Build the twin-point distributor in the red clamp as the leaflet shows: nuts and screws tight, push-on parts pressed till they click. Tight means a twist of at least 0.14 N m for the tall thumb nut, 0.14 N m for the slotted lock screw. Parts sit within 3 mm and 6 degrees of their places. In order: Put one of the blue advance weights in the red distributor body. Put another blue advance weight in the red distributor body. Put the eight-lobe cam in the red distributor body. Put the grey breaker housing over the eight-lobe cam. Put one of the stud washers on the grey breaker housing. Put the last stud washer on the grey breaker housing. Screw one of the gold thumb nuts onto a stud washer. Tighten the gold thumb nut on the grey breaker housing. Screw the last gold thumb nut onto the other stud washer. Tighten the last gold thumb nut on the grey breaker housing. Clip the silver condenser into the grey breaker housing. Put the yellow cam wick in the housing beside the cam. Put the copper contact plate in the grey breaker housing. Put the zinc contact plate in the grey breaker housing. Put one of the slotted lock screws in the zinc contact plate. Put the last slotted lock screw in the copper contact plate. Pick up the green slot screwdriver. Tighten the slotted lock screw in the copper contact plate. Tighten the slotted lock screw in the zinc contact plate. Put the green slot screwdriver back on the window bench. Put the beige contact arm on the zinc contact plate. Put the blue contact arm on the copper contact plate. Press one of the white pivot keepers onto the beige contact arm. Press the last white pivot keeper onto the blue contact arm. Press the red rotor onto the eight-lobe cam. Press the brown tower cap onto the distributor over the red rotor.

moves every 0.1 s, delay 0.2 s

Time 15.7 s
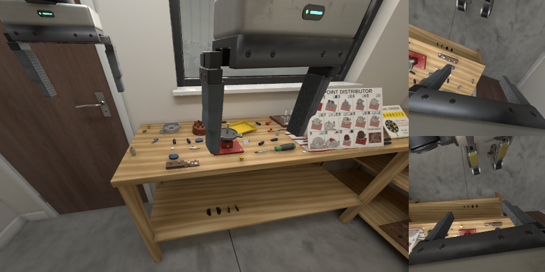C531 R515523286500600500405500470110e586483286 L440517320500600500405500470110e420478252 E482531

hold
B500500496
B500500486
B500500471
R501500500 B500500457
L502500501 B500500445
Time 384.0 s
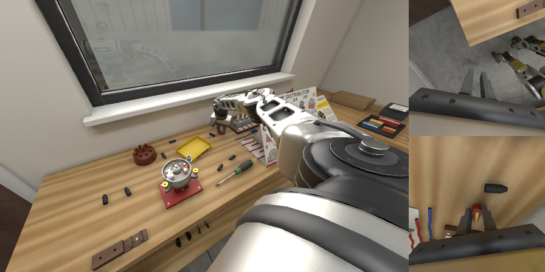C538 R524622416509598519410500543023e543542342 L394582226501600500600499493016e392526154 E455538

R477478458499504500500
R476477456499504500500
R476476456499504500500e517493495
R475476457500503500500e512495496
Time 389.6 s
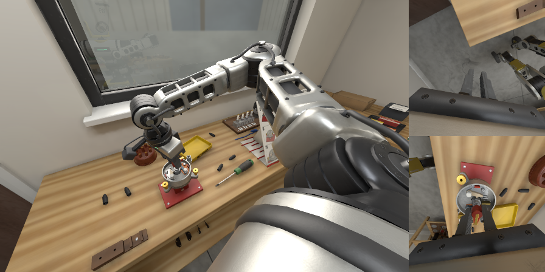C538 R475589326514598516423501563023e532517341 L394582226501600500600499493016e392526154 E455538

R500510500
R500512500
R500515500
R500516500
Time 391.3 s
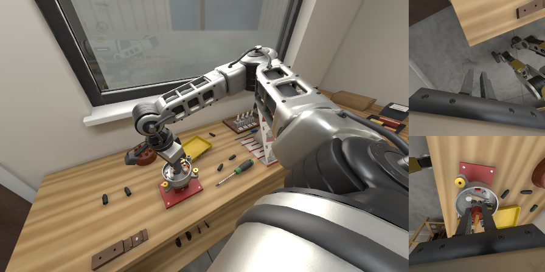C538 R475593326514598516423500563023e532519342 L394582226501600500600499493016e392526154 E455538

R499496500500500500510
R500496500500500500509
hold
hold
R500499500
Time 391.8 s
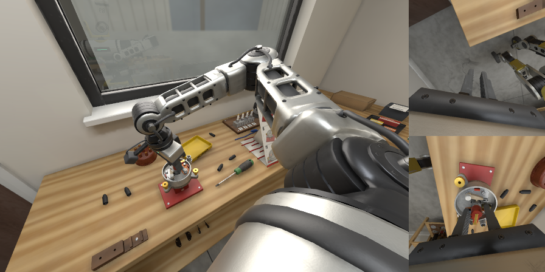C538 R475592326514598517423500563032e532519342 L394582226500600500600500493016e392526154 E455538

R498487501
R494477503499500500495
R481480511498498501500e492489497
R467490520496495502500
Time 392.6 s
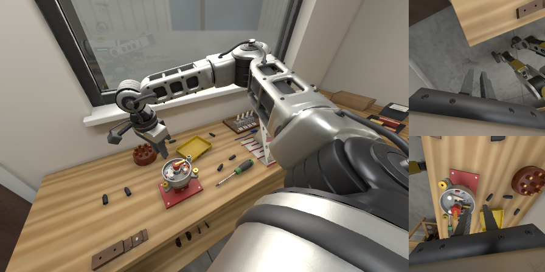C538 R460585335511599511419502558027e526516341 L394582226500600500600500493016e392526154 E455538

R460520524496493504500
R462523523496493504500
R464526522496494504500
R465526520497494504500
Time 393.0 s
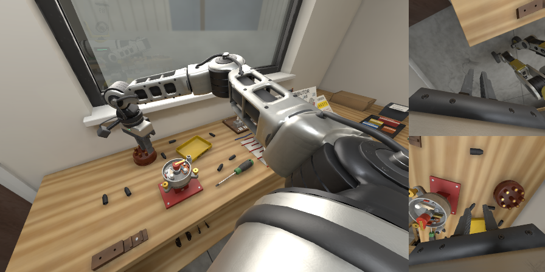C538 R443591345505600505414502551027e513522339 L394582226500600500600500493016e392526154 E455538

R471524517498495503500
R478519513498496502500
R488511507
hold
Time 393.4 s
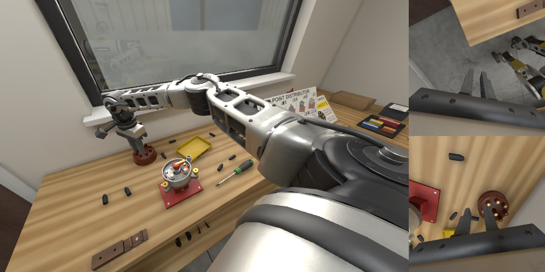C538 R430601353501600501410501544027e499532333 L394582226500600500600500493016e392526154 E455538

R499500501
hold
hold
R511495493500500500473
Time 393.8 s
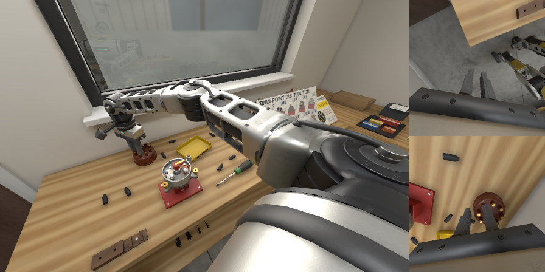C538 R428603354500600500410500543027e495535331 L394582226500600500600500493016e392526154 E455538

R524488486
R534482481
R538480477e544479518
R541479476e544478514
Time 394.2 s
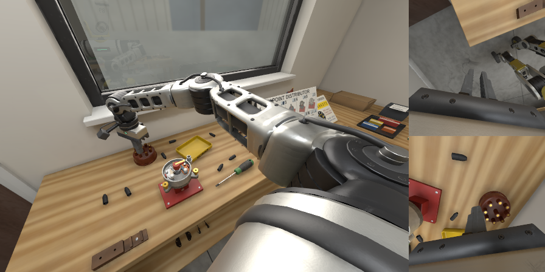C538 R434599350500600500410500543000e501532334 L394582226501600500600499493016e392526154 E455538

R542479475
R543481474
R543483474
R543487474
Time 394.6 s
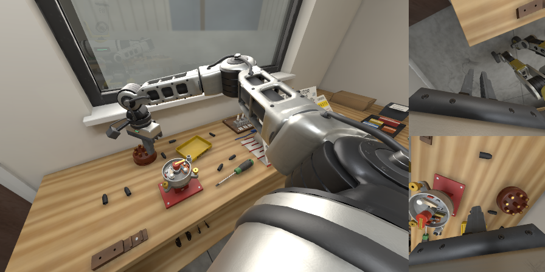C538 R451590340500600501410500543000e520523341 L394582226501600500600499493016e392526154 E455538

R542492475
R537498478
R529502482
R517503490
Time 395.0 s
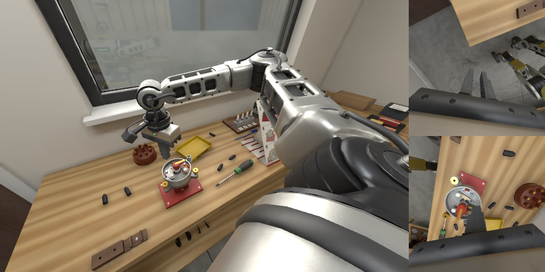C538 R469586329500600501410500543000e537521342 L394582226501600500600499493016e392526154 E455538

R506501496
hold
hold
R500504500
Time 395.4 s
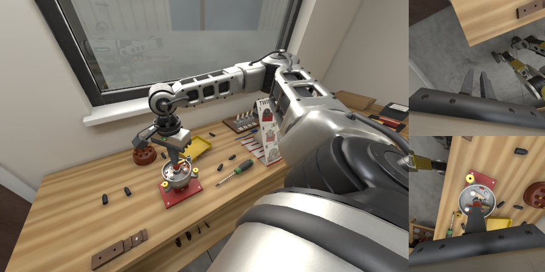C538 R475587326500600500410500543000e544521342 L394582226501600500600499493016e392526154 E455538

R500509500
R500511500
R500510501e498499500
R500514501e497500500
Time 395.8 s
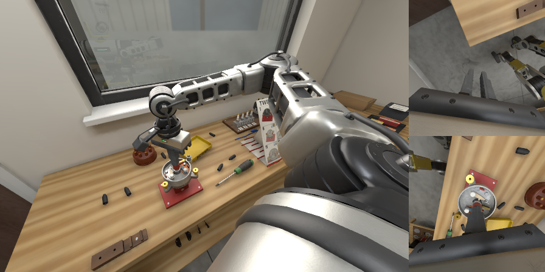C538 R475589326500600500410500543000e544522342 L394582226500600500600500493016e392526154 E455538

R500517501e498506501
R500518501e498507501
Re498506501
hold
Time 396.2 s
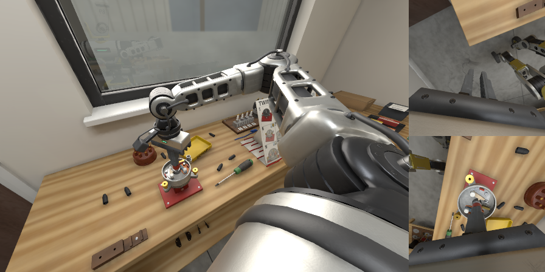C537 R474589326500600501410499543000e543522343 L394582227500600500600500493016e392526155 E455538

hold
R500504501
R497491503499499500500
R485483512501494501500
R473482520502488501527
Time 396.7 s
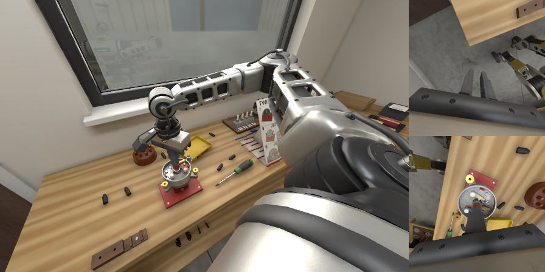C538 R475588326501600500410501543000e543521342 L394582226501600500600499493016e392526154 E455538

R464493527503486501500
R462504529503486501500
R464511528504484500500
R466514527504482500500
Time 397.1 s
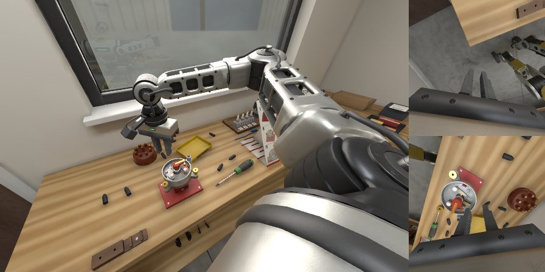C538 R463583335499600503404498528027e536520342 L394582226500600500600500493016e392526154 E455538

R464517528504481500500e468508496
R462520529505481501500e465510494
R463521529505481501500e465511492
R466520528505482500500
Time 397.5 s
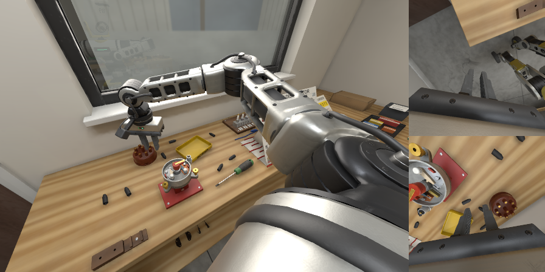C538 R447590347498600508400498502027e522523341 L394582226500600500600500493016e392526154 E455538

R468518529505483500500
R469517529504484500500
R473515529504487500500
R478512526503490500500
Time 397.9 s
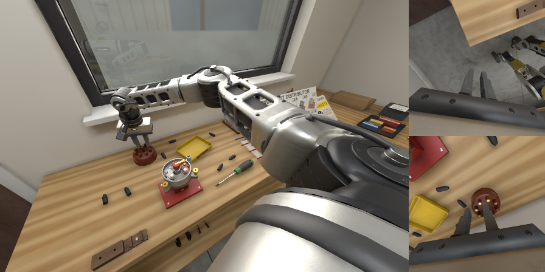C538 R433598359496599513403499476027e507528337 L394582226500600500600500493016e392526154 E455538

R488507516502494500500
R496503506
hold
R500500500
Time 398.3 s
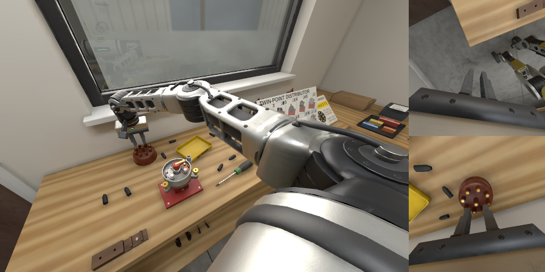C538 R426602367494599516407500464027e494535330 L394582226500600500600499493016e393526154 E455538

R500502500
R500511500
R501522500
R501527499
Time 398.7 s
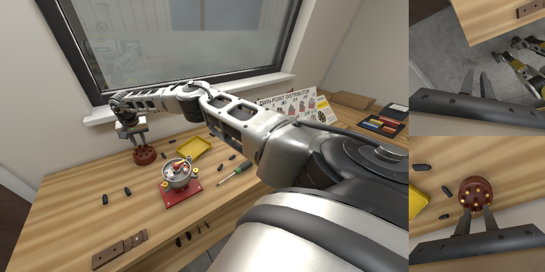C538 R426603367494599516407500464027e494535330 L394582226501600500600499493016e392526154 E455538

R501524500
R500515500
hold
hold
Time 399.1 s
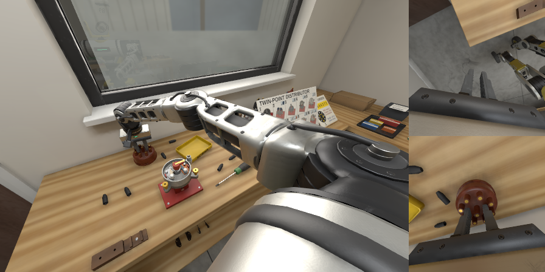C538 R426613367494599516407500464027e493541329 L394582226501600500600499493016e392526154 E455538

R500499500501500500473
hold
hold
hold
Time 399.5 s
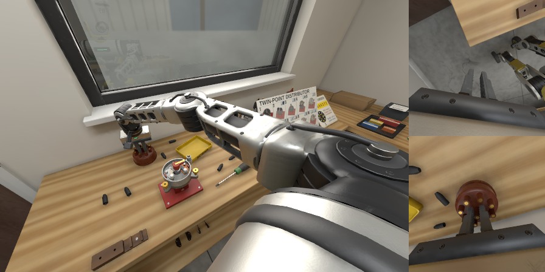C538 R426613367494598517407500464013e493541329 L394582226501600500600499493016e392526154 E455538

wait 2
R503486498
R507472494500501500500
R516464487499502500500
R525464479499503500500
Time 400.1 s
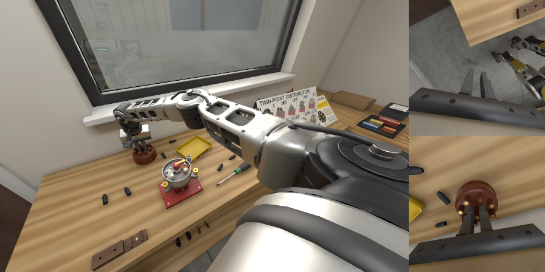C538 R427610366494598517407500464013e494540329 L394582226501600500600499493016e393526154 E455538

R529464476499504500500
R530465475499505500500
R530465474499505500500
R529465474499504499500
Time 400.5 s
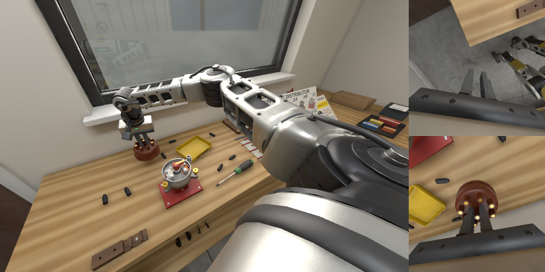C538 R437595358494598516405500469013e508528338 L394582226501600500600499493016e392526154 E455538

R529465475499504499500
R529466475499504500500e527478501
R531467473499505500500e529480500
R533471472499505499500
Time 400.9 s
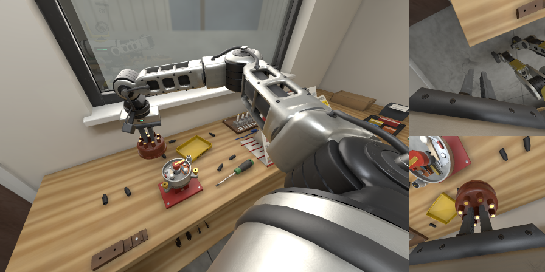C538 R449580347496599516403500475013e522519341 L394582226501600500600499493016e392526154 E455538

R535480470499505499500
R536492469500505500500
R533508472500505500500
R527520477499504499500
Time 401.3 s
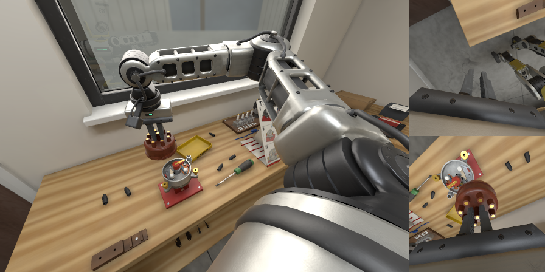C538 R463570335497599516402500482013e534513340 L394582226501600500600499493016e392526154 E455538

R519524483499503499500
R512521489
R506512494e502501500
hold
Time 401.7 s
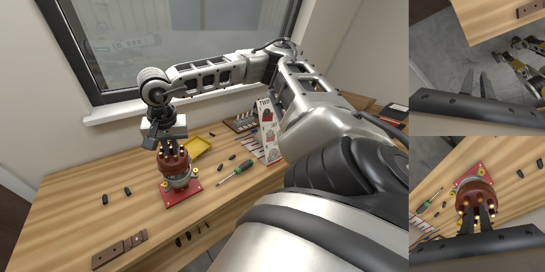C538 R474578326498599516401500487013e543516341 L394582226501600500600499493016e392526154 E455538

hold
hold
R500501501499501500500
R500503501
R500506501
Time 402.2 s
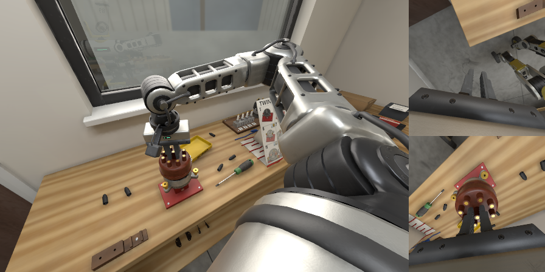C538 R475580325498599516401500487013e543516341 L394582226501600500600499493016e392526154 E455538

R500509501
R500511500
R500511499
R500509500
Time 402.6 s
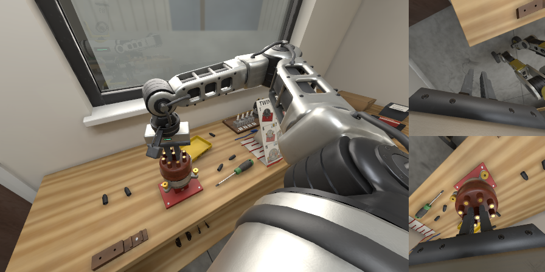C538 R475582326498599515401500488013e543517341 L394582226501600500600499493016e392526154 E455538

R500510501
R500513501
R500516501
R500517501
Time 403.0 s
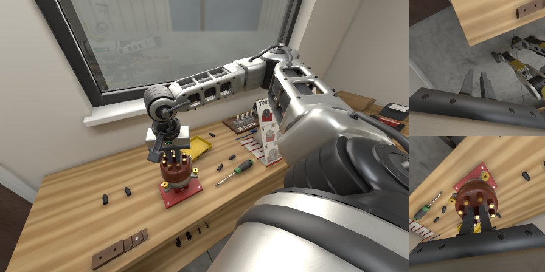C537 R474585326498599516401500488013e542519342 L394582227500600500600500493016e392526155 E455538

R500516501
hold
hold
R500511501
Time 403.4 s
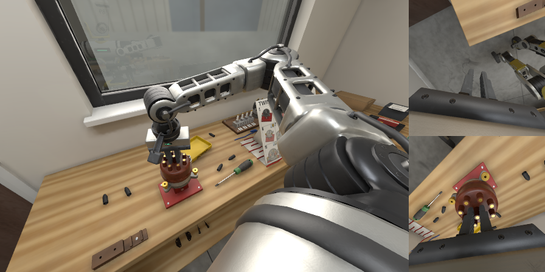C537 R474585326497599517401499488013e542519342 L394582227500600500600500493016e392526155 E455538

R500506501
R500501501
R500497501
R500496501
hold
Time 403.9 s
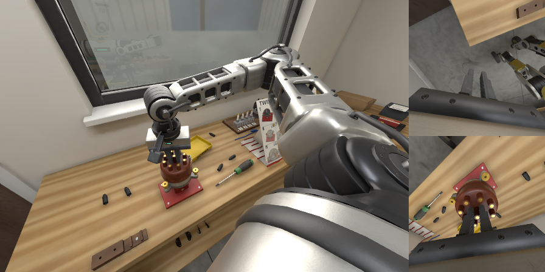C538 R475585326498599515401500488013e543519342 L394582226501600500600499493016e392526154 E455538

hold
hold
R500496501500500500511
hold
hold
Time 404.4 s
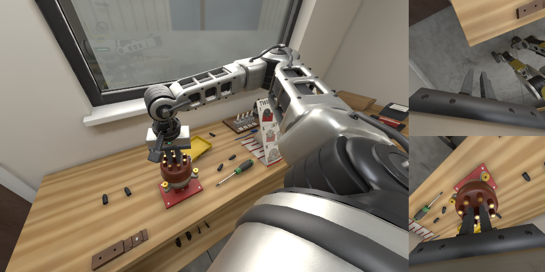C538 R475585325498599514401500488013e543519341 L394582226501600500600499493016e392526154 E455538

hold
R500498500
R500486500
R499474500
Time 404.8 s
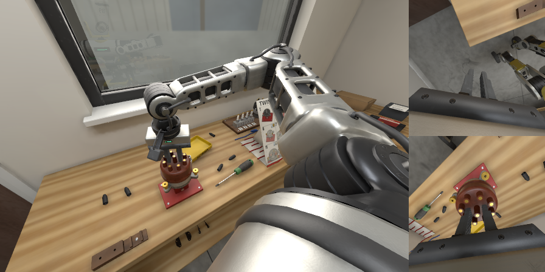C538 R475584326498599514401500488024e543519341 L394582226500600500600500493016e392526154 E455538

R498467501498505500500
R496466501496511500540e498484496
R494466501495514500540
R494466501494515500540
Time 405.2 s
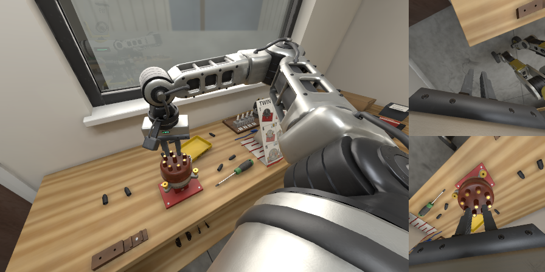C538 R474575326498599514400500490024e544515341 L394582226501600500600499493016e392526154 E455538

R494466501494516500500
R494467501494516500500
R495473500495513500500
R496479501497510501500
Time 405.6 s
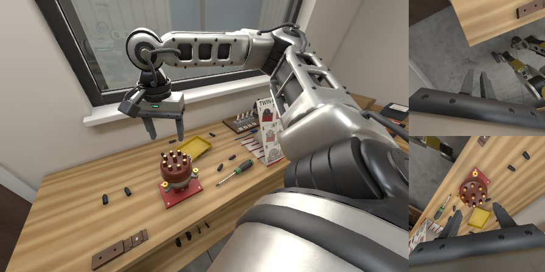C538 R472560326500600506401499513070e542509339 L394582226500600500600499493016e392526154 E455538

R498489501498506501500
R500496500499502500500
hold
hold
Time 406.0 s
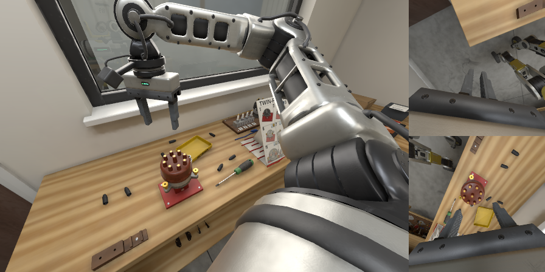C538 R470551327500600500404500528070e541507338 L394582226500600500600499493016e392526154 E455538

hold
hold
hold
hold
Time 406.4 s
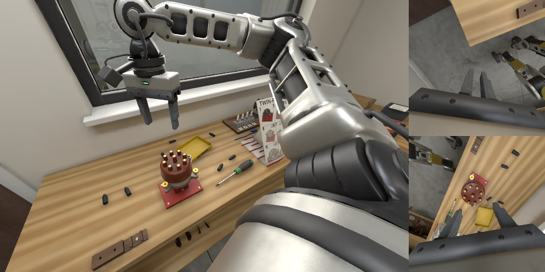C538 R470550327500600500404500528070e541507338 L394582226500600500600499493016e392526154 E455538

hold
hold
hold
hold
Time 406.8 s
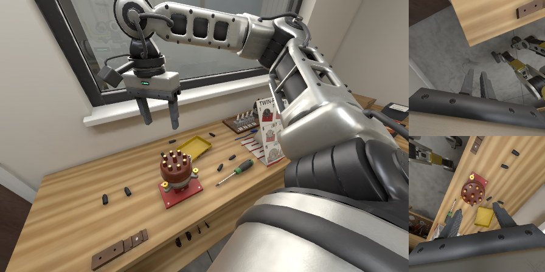C538 R470551327500600500404500528070e541507338 L394582226501600500600499493016e392526154 E455538

done
